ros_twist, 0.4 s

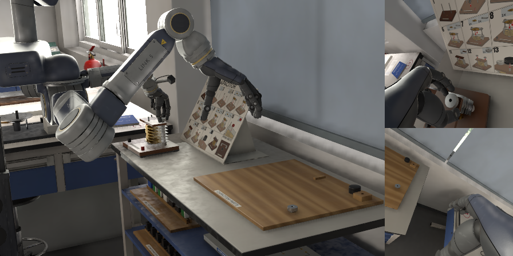R 401 -490 359, 0 0 -100, 97 -26 0, 96, tips 15 -12 123, 21 106 124, 4 106 125, -13 107 122, -28 104 102. L 580 486 138, 0 -1 -100, -69 -72 0, 32, tips 15 -23 125, 24 -70 126, 6 -70 125, -10 -41 64, -22 -40 56. Base. Camera -169 -1663 651, 37 90 -24, 92 -39 -5

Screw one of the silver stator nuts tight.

right_twist: {linear: {x: 0.000, y: 0.000, z: 0.000}, angular: {x: 0.00, y: 0.00, z: 0.00}}
right_gripper: {position: 0.096}
right_thumb: {thumb_x: 0.000, thumb_y: 0.000, thumb_z: 0.000}
right_index: {index_x: 0.000, index_y: 0.000, index_z: 0.000}
right_middle: {middle_x: 0.000, middle_y: 0.000, middle_z: 0.000}
right_ring: {ring_x: 0.000, ring_y: 0.000, ring_z: 0.000}
right_little: {little_x: 0.000, little_y: 0.000, little_z: 0.000}
left_twist: {linear: {x: 0.001, y: -0.001, z: -0.002}, angular: {x: 0.00, y: 0.00, z: 1.83}}
left_gripper: {position: 0.032}
left_thumb: {thumb_x: 0.000, thumb_y: 0.000, thumb_z: 0.000}
left_index: {index_x: 0.000, index_y: 0.000, index_z: 0.000}
left_middle: {middle_x: 0.000, middle_y: 0.000, middle_z: 0.000}
left_ring: {ring_x: 0.000, ring_y: 0.001, ring_z: 0.003}
left_little: {little_x: -0.001, little_y: 0.001, little_z: 0.006}
cmd_vel: {linear: {x: 0.000, y: 0.000}, angular: {z: 0.000}}
